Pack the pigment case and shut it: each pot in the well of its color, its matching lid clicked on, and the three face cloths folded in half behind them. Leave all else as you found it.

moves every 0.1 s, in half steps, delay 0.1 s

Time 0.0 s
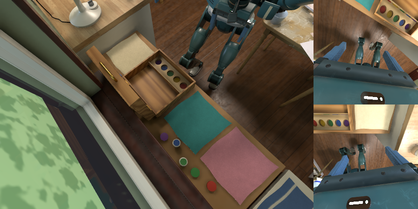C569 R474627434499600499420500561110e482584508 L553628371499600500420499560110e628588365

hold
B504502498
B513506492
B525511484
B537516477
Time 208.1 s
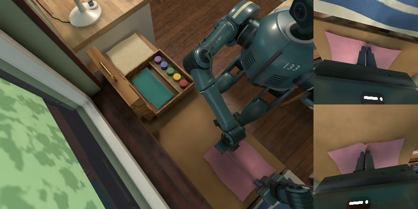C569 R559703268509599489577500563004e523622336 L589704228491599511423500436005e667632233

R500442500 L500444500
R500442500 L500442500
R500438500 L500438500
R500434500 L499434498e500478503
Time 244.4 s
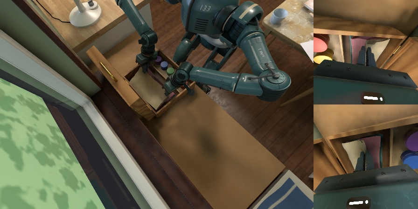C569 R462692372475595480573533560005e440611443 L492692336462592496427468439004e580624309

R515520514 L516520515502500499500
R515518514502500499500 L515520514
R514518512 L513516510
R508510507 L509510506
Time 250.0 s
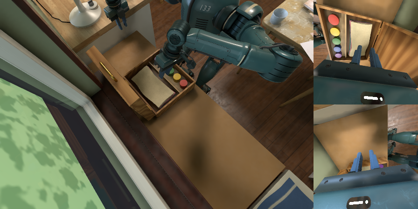C569 R436657423499600500577500564022e437612498 L489645339472595490426472439024e574602316

L453426498481496512500e471456532
L453426498481498512500e470460530
L451428495480498513500
L446432491478496514500
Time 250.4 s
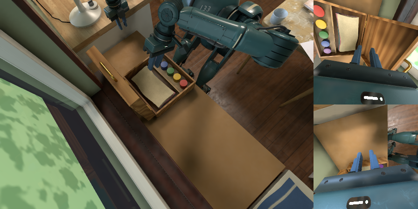C569 R436657423499600500577500564022e437612498 L479629339464590476431457442024e568593323

L439438489481498515500
L434446485485500514500
L427456480486500515500
L425466477488500514500
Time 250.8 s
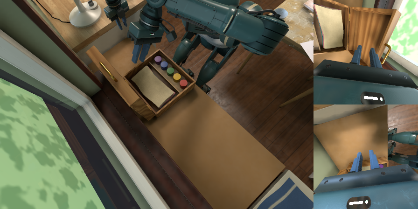C569 R436657424499600500577500564022e437612498 L466615337456582464437443448024e559588329

L427476477490500513500
L435482477490500513500
L447486480491500512500
L459488486493500508500
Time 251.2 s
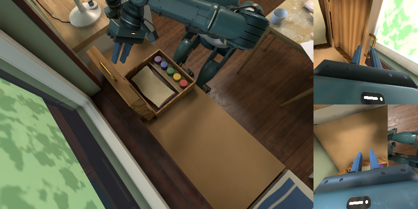C569 R436657423499600500577500564022e437612498 L451609332448574457443433453024e549588334

L477494493
hold
hold
hold
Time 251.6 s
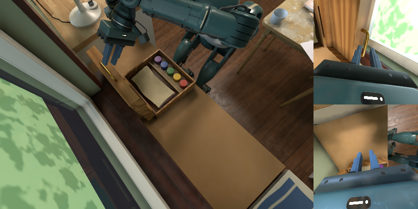C569 R436657423499600500577500564022e437612498 L445608330446571455445430455024e545589336

L492510493
L483520488
L479526486e490508500
L482524486
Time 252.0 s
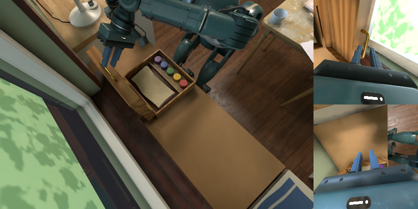C569 R436657423499600500577500564022e437612498 L443610329446571455445430454024e544590335

L483522488498500501500
L484520489
hold
L499502498
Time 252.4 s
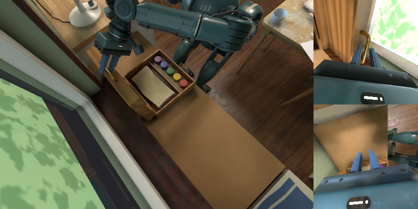C569 R436657423499600500577500564022e437612498 L439615326446571455446429455024e542592335

hold
hold
L500500500500500500496
hold
hold
